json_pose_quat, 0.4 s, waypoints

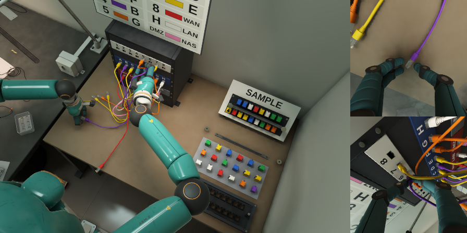R 673 -45 298, 87 43 -25, -45 44 -78, 13, tips 0 -6 145, 12 12 143, -12 36 147. L 475 184 17, -1 1 -100, -87 -49 0, 19, tips 0 19 146, 12 -17 147, -12 -17 146. Base. Camera 160 -395 1171, 40 17 -90, 46 -89 3
{"right": {"position": [0.673, -0.045, 0.298], "rotation": [0.593, -0.511, 0.605, -0.145], "gripper": 0.013, "thumb": [0.000, -0.006, 0.145], "index": [0.012, 0.012, 0.143], "middle": [-0.012, 0.036, 0.147]}, "left": {"position": [0.475, 0.184, 0.017], "rotation": [0.002, -0.862, 0.506, 0.005], "gripper": 0.019, "thumb": [0.000, 0.019, 0.146], "index": [0.012, -0.017, 0.147], "middle": [-0.012, -0.017, 0.146]}, "base": [0.000, 0.000, 0.000]}

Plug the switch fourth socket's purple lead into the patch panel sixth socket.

{"right": {"position": [0.676, -0.051, 0.303], "rotation": [0.591, -0.512, 0.607, -0.143], "gripper": 0.000, "thumb": [0.000, 0.008, 0.138], "index": [0.012, -0.010, 0.131], "middle": [-0.012, 0.033, 0.147]}, "left": {"position": [0.474, 0.185, 0.014], "rotation": [0.002, -0.862, 0.506, 0.007], "thumb": [0.000, 0.018, 0.146]}}
